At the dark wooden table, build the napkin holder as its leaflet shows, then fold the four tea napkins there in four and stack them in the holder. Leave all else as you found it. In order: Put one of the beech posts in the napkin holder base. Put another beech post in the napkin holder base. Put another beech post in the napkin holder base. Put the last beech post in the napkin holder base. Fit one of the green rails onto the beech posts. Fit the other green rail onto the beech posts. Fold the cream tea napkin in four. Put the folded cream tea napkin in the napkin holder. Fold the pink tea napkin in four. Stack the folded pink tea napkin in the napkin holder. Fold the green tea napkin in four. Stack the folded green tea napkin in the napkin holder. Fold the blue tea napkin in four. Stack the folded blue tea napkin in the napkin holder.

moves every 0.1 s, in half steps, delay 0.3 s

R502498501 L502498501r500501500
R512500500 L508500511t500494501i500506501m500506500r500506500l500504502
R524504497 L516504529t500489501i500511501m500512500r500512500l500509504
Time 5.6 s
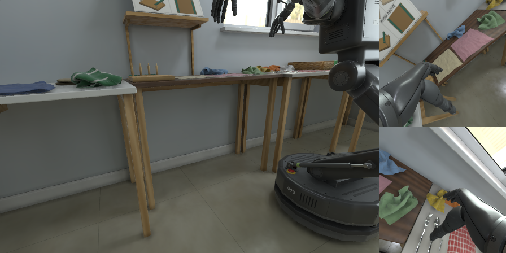C519 R657451596500600500469500595096t515488623i521606624m504606625r487607622l472604602e741424580 L546451469500600500531500405096t515512623i521394624m504394625r487393622l472396602e594447400

R546508495 L529508555t500488501i500512501m500512500r500512500
R563512493 L541512579t500487500i500512500m500512500r500512500
R575514493 L547514594t500488500i500511500m500512500r500512500l501505503
R577516492 L551516598t500488500i500510500m500512500r500512500l501510503
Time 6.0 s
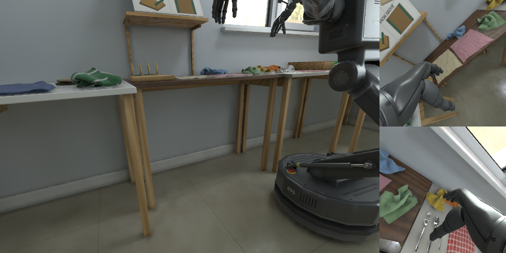C519 R659452595500600500469500595096t515488623i521606624m504606625r487607622l472604602e743424580 L547452472500600500531500405086t515503624i521404626m504403625r487403622l472402605e594446400

R577516492 L549516598t500498500i500499500m500501500r500505500l500510502
R578514490 L549518598t500487499i500506500m500502500r500504500l500509501
R578514490 L548516597t500499500i500503500m500503500l500502500e449492547
R578516490 L549516598t500497500m500505500r500504500l500504500
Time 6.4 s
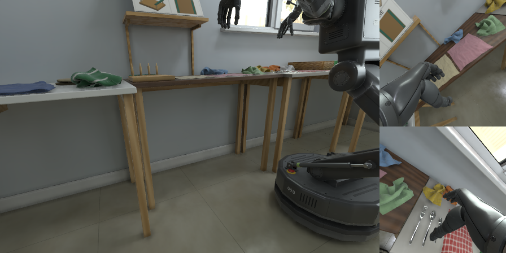C519 R673455594500600500469500595096t515488623i521606624m504606625r487607622l472604602e755427581 L555455489500600500531500405057t515489624i521417626m504417625r488418622l473412609e589444403

R578516490 L549516598i500501500m500502500
R576516489 L549518598t501483497i500509499m500503499
R578514490 L549516598t500499500i500503500m500502500
R575514491 L550516596t500490498i500506499m500505499
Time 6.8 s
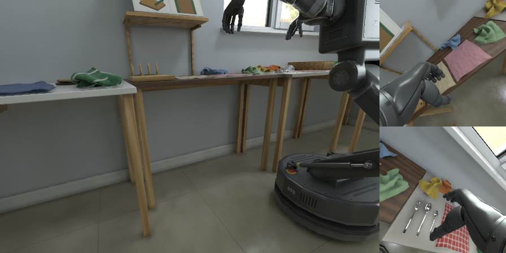C519 R687458592500600500469500595096t515488623i521606624m504606625r487607622l472604602e769430579 L564458507500600500531500405051t515485624i521419626m504420625r488421622l472418609e580442412

R577514492 L550516596t499508501i500497500m500501500
R578514490 L549518598
R578514490 L549518598
R578516490 L549516598
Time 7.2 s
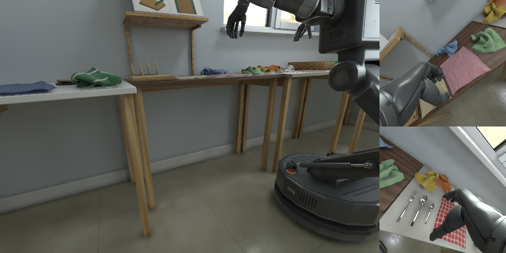C519 R701461590500600500469500595096t515488623i521606624m504606625r487607622l472604602e783434574 L573462526500600500531500405037t515476623i521426625m504424625r488422622l472420609e569441428

R578516490 L550516596
R576514489 L549516595
R568512489 L545514584e497520610
R555510491 L534510567
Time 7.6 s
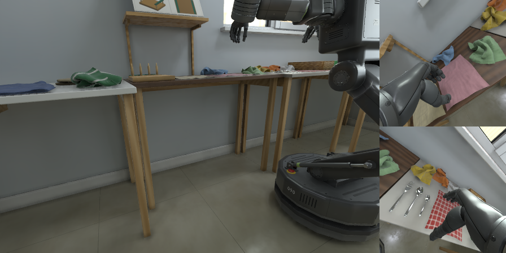C519 R716464589500600500469500595096t515488623i521606624m504606625r487607622l472604602e798438565 L582466544500600500531500405046t514484624i521422625m504423625r488422622l472420609e560447452

R535506494 L521506541
R516500495 L509502516
R504498497
L499498497
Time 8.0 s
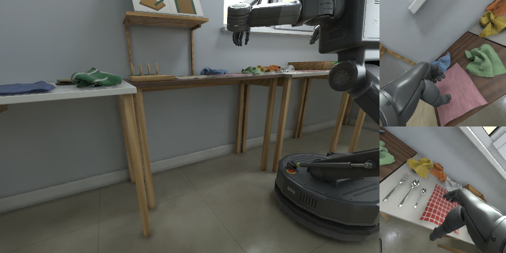C519 R728466587500600500469500595096t515488623i521606624m504606625r487607622l472604602e810442554 L590468560500600500531500405047t514484624i521422625m504423625r488422622l472420609e558451473

hold
hold
hold
hold
R501496498 L502496496
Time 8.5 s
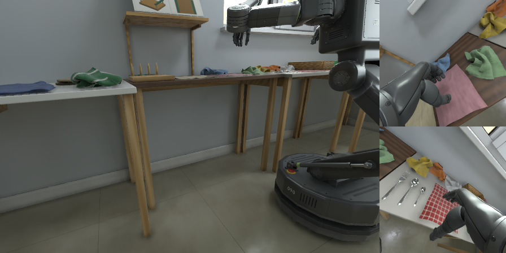C519 R729467587500600500469500595096t515488623i521606624m504606625r487607622l472604602e811442552 L590469561500600500531500405047t514484624i521422625m504423625r488422622l472420609e559452476

hold
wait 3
B500504500
B500510501
B500518502
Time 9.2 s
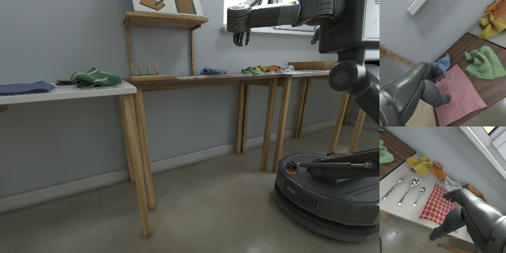C519 R729466587500600500469500595096t515488623i521606624m504606625r487607622l472604602e811442552 L590469561500600500531500405047t514484624i521422625m504423625r488422622l472420609e559452476

B499525503
B499531503
B499537504
B500544505
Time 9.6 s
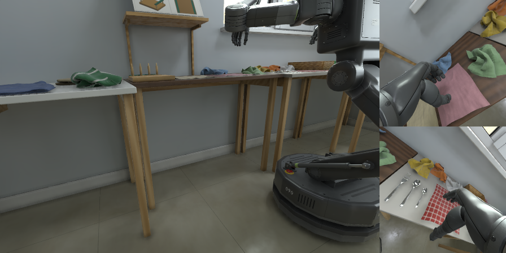C519 R725466586500600500469500595096t515488623i521606624m504606625r487607622l472604602e808442551 L586468559500600500531500405047t514484624i521422625m504423625r488422622l472420609e555452475

B499549506
B499555506
B499559506
B499564506
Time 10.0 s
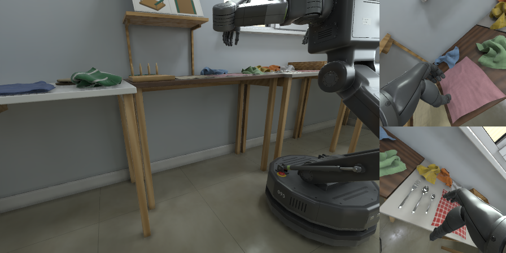C519 R708466581500600500468500595096t515488623i521606624m504606625r487607622l472604602e793442548 L570468552500600500532500405047t514484624i521422625m504423625r488422622l472420609e541452468

R497498496 L496500498 B498566507
B498570508
B499572508
B499575508
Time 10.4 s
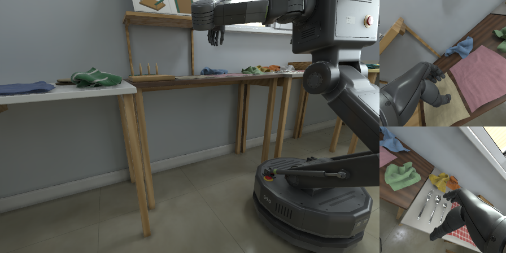C519 R682466573500600500466500594096t515488623i521606624m504606625r487607622l472604602e769442541 L545469542500600500534500406047t514484624i521422625m504423625r488422622l472420609e519452458

B498574508
B498576508
B498576508
B499575508
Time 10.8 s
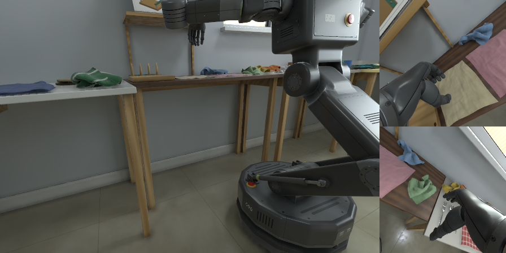C519 R652466563500600500464500593096t515488623i521606624m504606625r487607622l472604602e740442533 L515469529500600500536500407047t514484624i521422625m504423625r488422622l472420609e492452444

B499572508
B499570507
B498566507
B498563507
